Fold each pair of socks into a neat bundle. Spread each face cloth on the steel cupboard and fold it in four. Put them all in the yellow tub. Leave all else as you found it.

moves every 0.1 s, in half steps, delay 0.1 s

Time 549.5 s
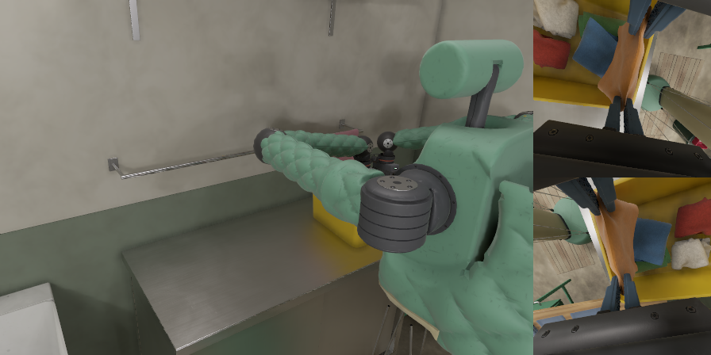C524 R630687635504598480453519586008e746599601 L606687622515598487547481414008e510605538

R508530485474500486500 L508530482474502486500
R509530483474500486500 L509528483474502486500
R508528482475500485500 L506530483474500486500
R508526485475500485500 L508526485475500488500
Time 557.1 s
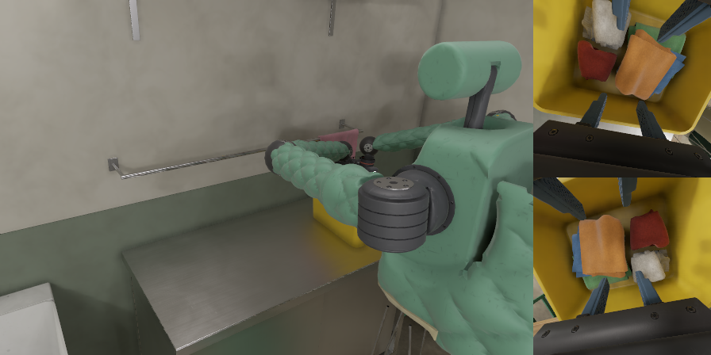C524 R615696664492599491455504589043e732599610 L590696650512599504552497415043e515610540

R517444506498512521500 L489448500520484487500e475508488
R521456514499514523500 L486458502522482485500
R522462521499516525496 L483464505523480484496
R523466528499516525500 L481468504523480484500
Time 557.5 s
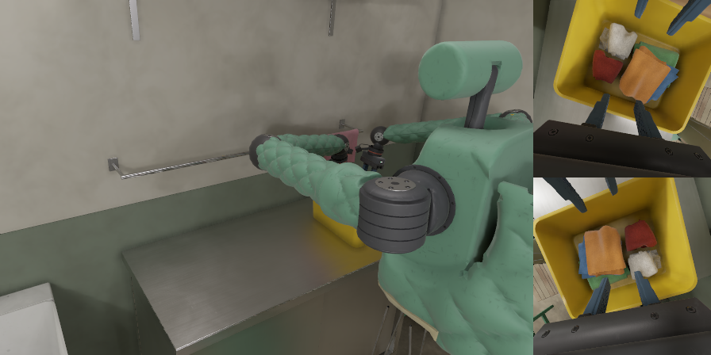C524 R619684667475596492463498593039e742599603 L587685651520596521562504422039e502606534

R524470532498516524500 L481472504522482485500
R526472534499516525500 L480472505522482485500
R528474534499514525497 L477476505523480484497e478532482
R530476538498514527500 L477478505525480485500e481528485
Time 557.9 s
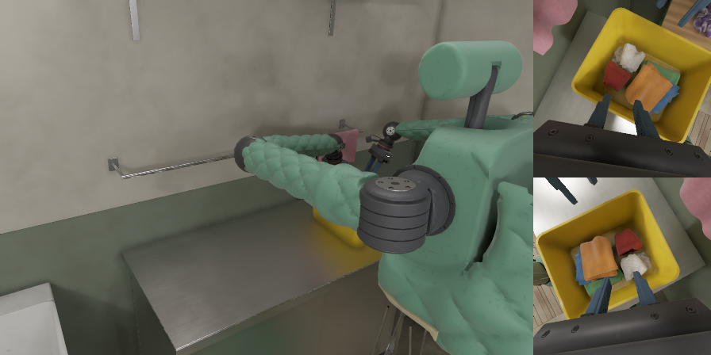C524 R623679674459591494473494596039e748599599 L583680652525589537572508431039e494606529

R528480539498516527500 L476480506525482485500
R527488538499516525500 L477484508522482485500
R527486541499516525500 L476484509523482484500
R524492538499516525500 L479488506522482485500
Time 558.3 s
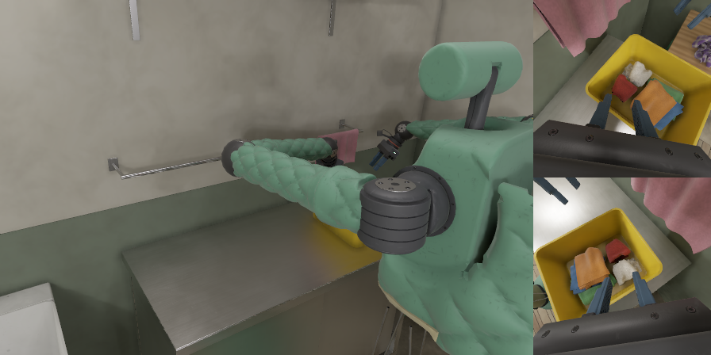C524 R629674683442581498486492599036e754600594 L578676655528578556582511444036e486608523

R523494536499516528494 L477488505522482485494
R524494538499516528500 L477488505522482485500
R524494538499518528500 L476492506522482485500
R523494539499518528500 L477492510522482485500
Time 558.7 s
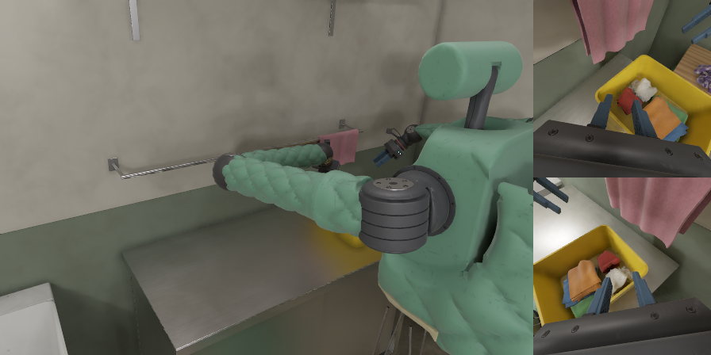C524 R634673692427569505499492600030e757600591 L572673657527565571590510457030e480618516

R523496539499518528500 L477492510522482485500e515578489
R522496542499518528500 L476494509523482487500
R520498539499516528500 L477496508522484488500
R512498527499510520500 L486500505513488491500
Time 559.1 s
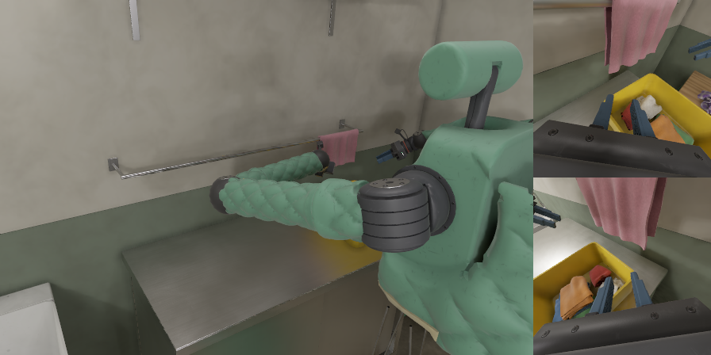C524 R639672702415550515515495599030e757601591 L566671660521548585596505473030e479639508

R502498511501506510500e455528539 L493500501507494496500
R500498503500504506500e458534537 L497500500506498497500
R503502500 L496500498504498499500
R506500503501502504500e462544532 L497500497503496497500e519500518
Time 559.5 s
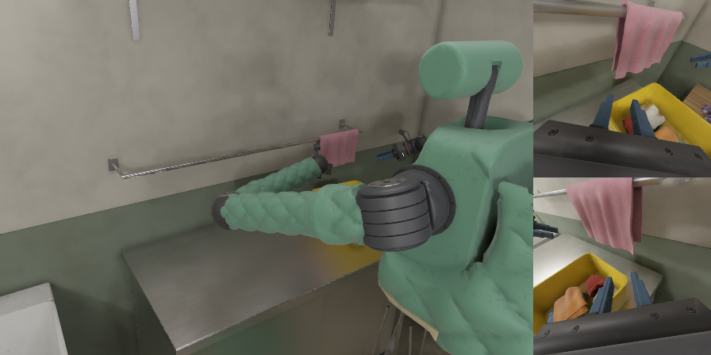C524 R640672706412544519519497598030e757602591 L564670661519543588597503477030e480644507

R507496505501504504500e463548531 L497500497503496497500e522510515
R508502503500504506500e463552531 L499500499503498497500
R505500506e464560528 L499502499504498499500
R504500504500502506500e464562528 L497500500504498499500
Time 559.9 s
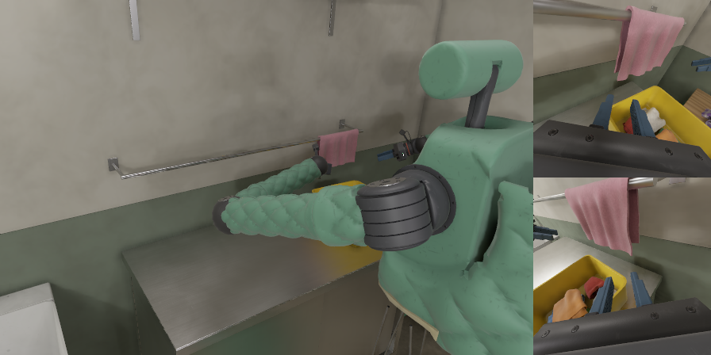C524 R640672707411541520521498598030e757604591 L563670662518540590598502479030e481648506

R507500502e464562528 L497502500503498497500
R510500502501502504500e468566521 L497502497503498497500
R513500502500504506500e468570521 L497500497503498497500
R514500503498504507500e468582519 L496500498506496497500
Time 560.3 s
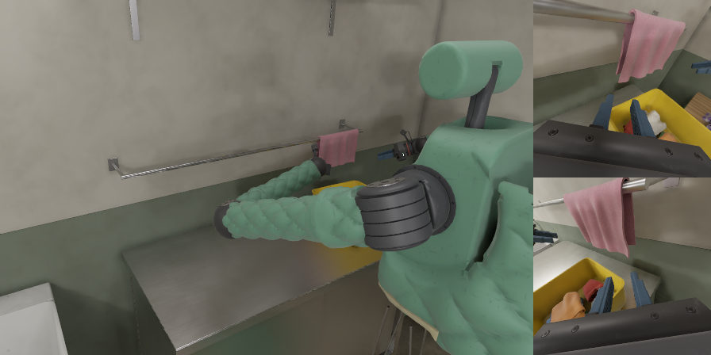C524 R641672709410539521522498597030e757607591 L562670662517537591598501481030e482651505

R514496506498506510500e468594516 L493498501506494497500
R515502502e468592516 L497502500503496497500
hold
L502502496
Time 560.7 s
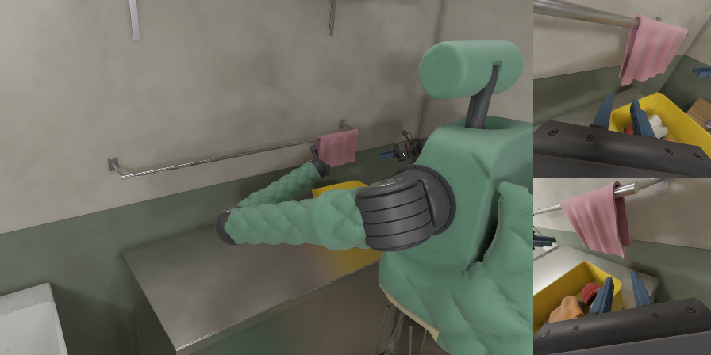C524 R643672711409535523525501597030e757612590 L561670663515534593599500484030e483655504

hold
hold
hold
R509498492
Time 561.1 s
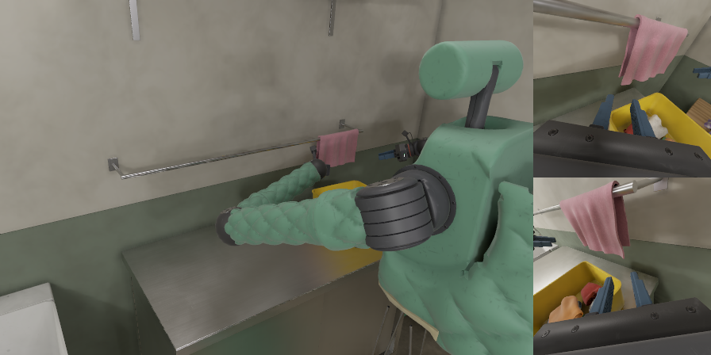C524 R643672711409535523525500597030e757611590 L561670663515534593599500484030e483655504

R510498490 L504502496
hold
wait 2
R506498492 L501502499
R502498493501502501500 L504504502
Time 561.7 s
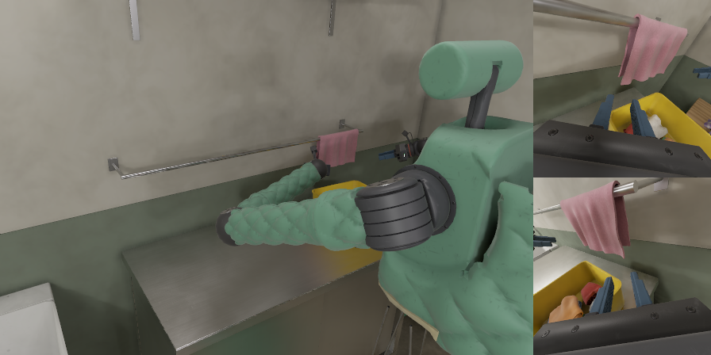C524 R643672711409536523525500597030e757611590 L561670663515534593599500484030e483655504

R495500494 L508506506
R489500494501502504500 L512506513500500500504
R480500496e455576528 L515508522
R475502499e452586525 L516512526
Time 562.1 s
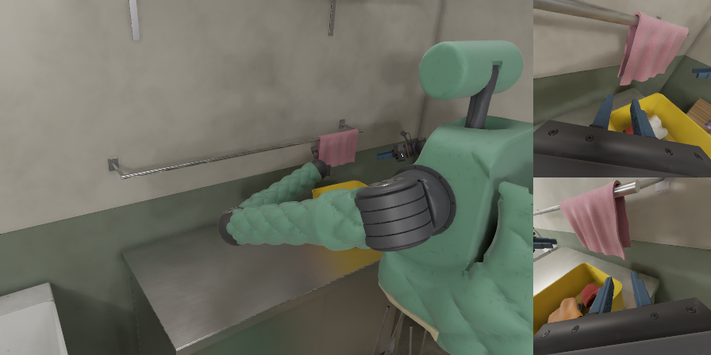C524 R640672711409534524526500597030e756613590 L562671665515534593599500484030e485655505

R469504502e445600526 L516514529
R465510500501502501505e441608527 L517514533501500501508
R463506504e435608527 L517516536
R463508504e431604528 L516516535
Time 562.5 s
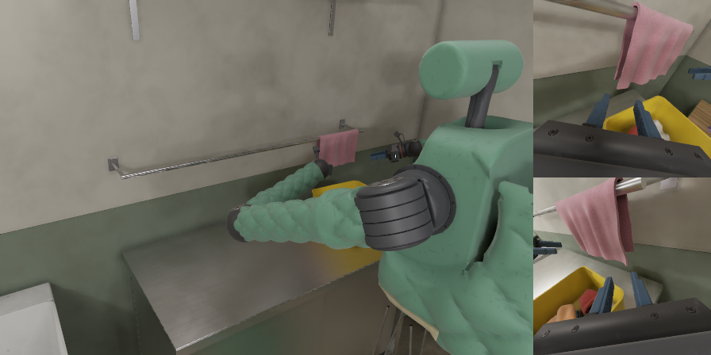C524 R632673712409534525526500596030e753622592 L565673672515534593599500484042e491655511

R465508503501502501500 L513514534
R463510504 L513516534
R466510507 L513516534
R466514507 L511516536
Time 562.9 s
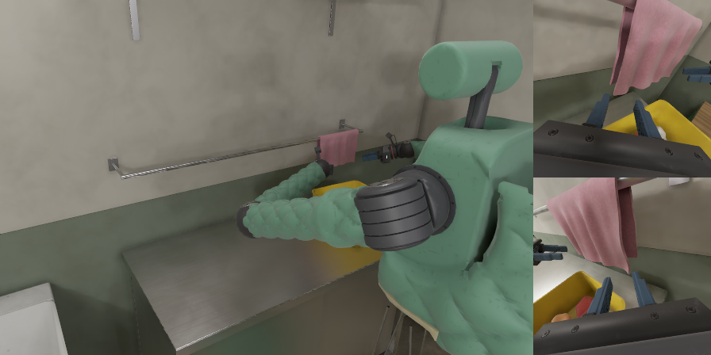C524 R622675714409533525527500596035e747632594 L568677681515534593599500484042e498655516

R469512507 L509514533
R470512506 L509514530
R476510503 L508512523e552472544
R486506502 L508510514
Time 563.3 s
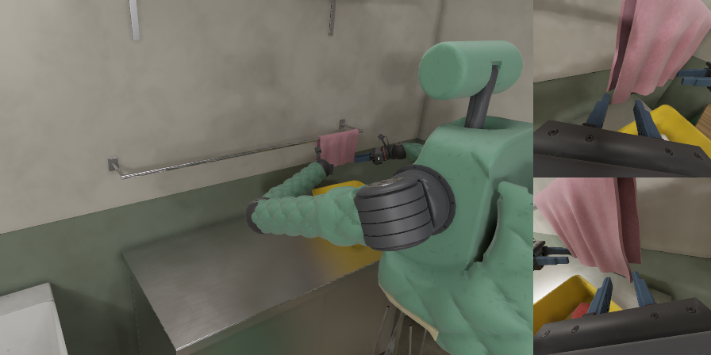C524 R614678716409533525527500596035e741638597 L569680689515534593599500484042e505654521

R492504500 L505506509
R497502500 L507508505
hold
R506500497
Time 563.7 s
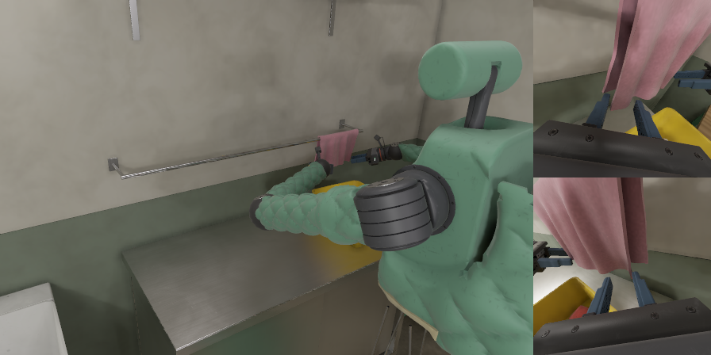C524 R611679717409533525527500596035e738640598 L570681693514534593599500485042e508653524

hold
hold
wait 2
R507500499
hold
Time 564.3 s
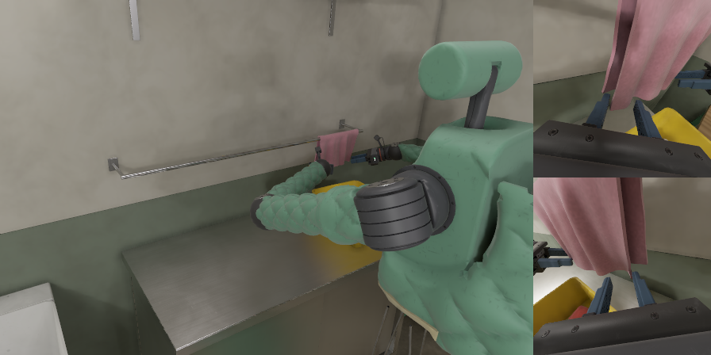C524 R611680717409533525527500596035e738640598 L570681693514534593599500485042e508653524

hold
hold
hold
hold
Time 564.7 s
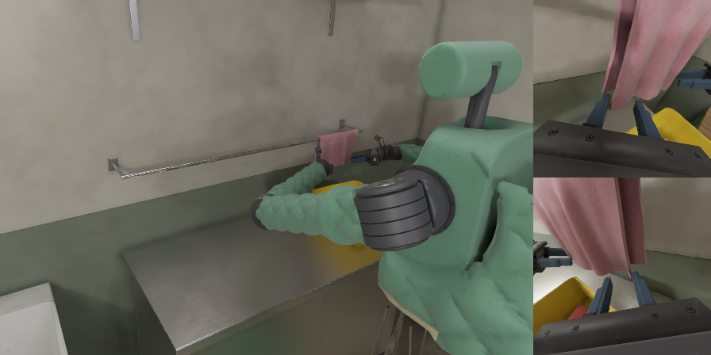C524 R611680718409533525527500596035e738640598 L570681693514534593599500485042e508653524

hold
R504500499501500501488 L504506496500502500486
R501502501501500501476 L504506499500502500472
R500504500 L503504500
R500504500500502500482 L503504500499500499490
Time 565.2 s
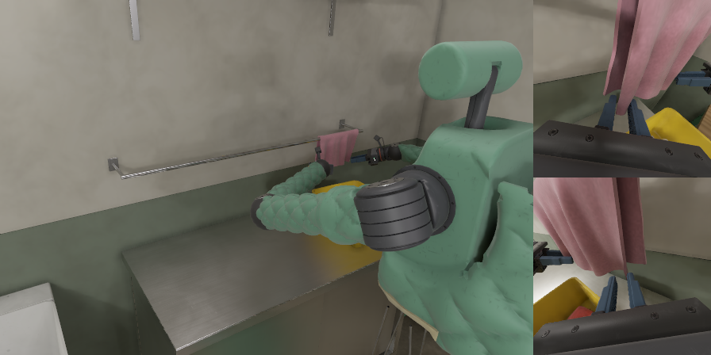C524 R610680718409532525527500596011e737641598 L570681694515533593599500484014e509652524

R500504500 L504504499499500499493
L504504499499500501494
R503500497
hold
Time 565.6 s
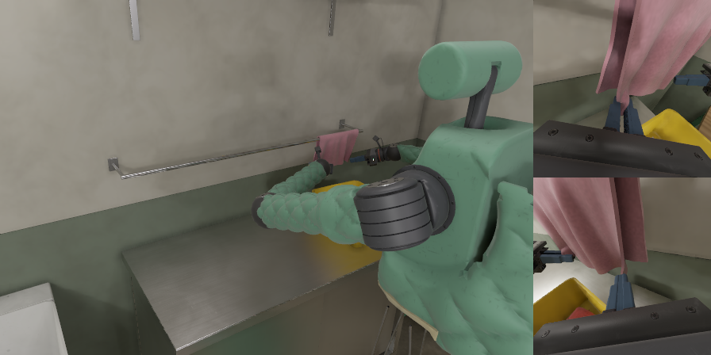C524 R610681719409533526527500596000e736642599 L570681695514534593599501484007e509652525

hold
hold
hold
hold
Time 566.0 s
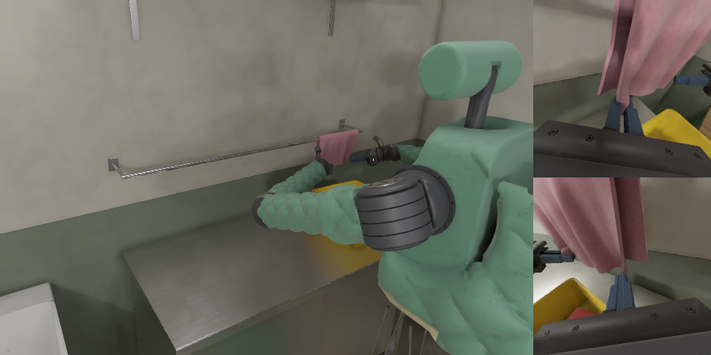C524 R610681719409533526527500596000e736642599 L570681695514534593599501485007e509652525

hold
hold
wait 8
R513496496501500499510
R520494492501500499515
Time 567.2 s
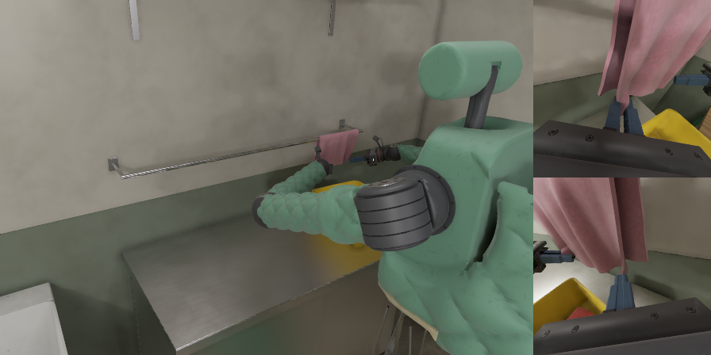C524 R610681719409533526527500596000e737641598 L570681695514534593599501484007e509652525

R526490490
R527492491501500501514
R527490491e465522516
R526494490500500500508
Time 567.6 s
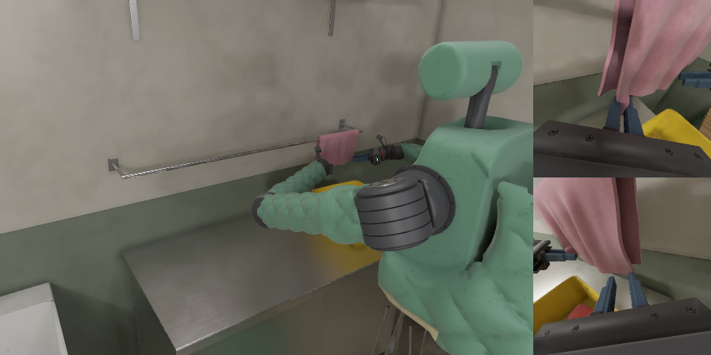C524 R614679717409533525527500596022e740639597 L570681695514534593599501484007e509652525

R526490493
R524494491
R517494492
hold
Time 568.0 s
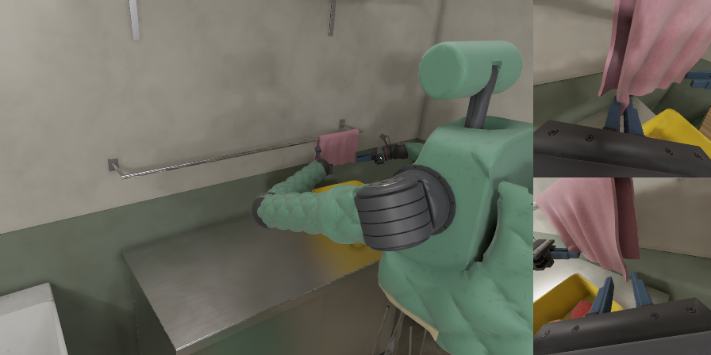C524 R618677716409533525527500596030e743636596 L570681695514534593599501484007e509652525

R506500497
hold
hold
hold
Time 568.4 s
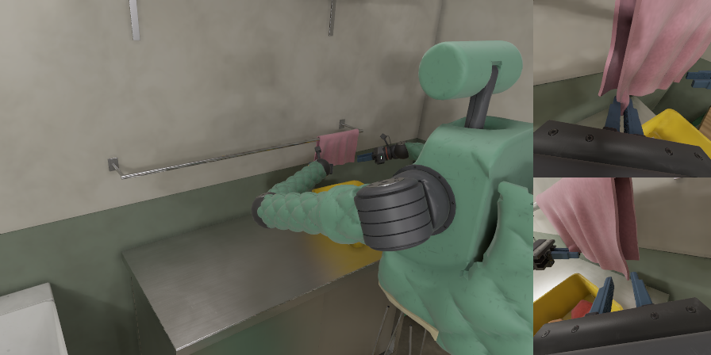C524 R618678717409533525527500596030e743636596 L570681695514534593599501484007e509652525

hold
R506500497
R501504499500500500506
R496508501
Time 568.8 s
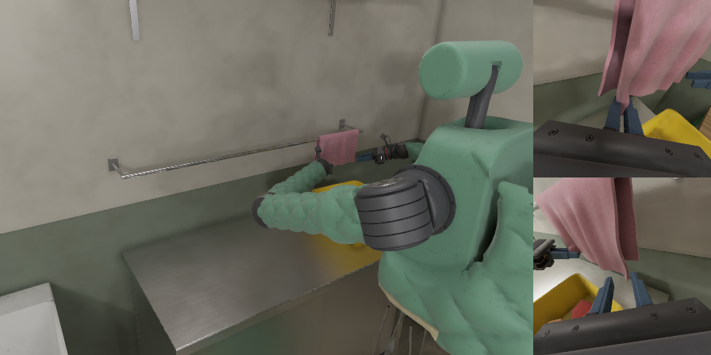C524 R618678717409533525526500596030e742636596 L570681695514534593599501484007e509652525

R493510504
R487510507
R483510505
R482510501
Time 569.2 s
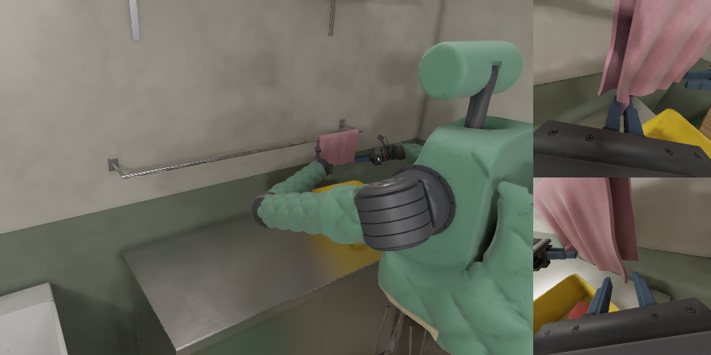C524 R614680718409533525526500597036e738640598 L570681695514534593599501484007e509652525

R484506501
R492502500
R496500498
hold
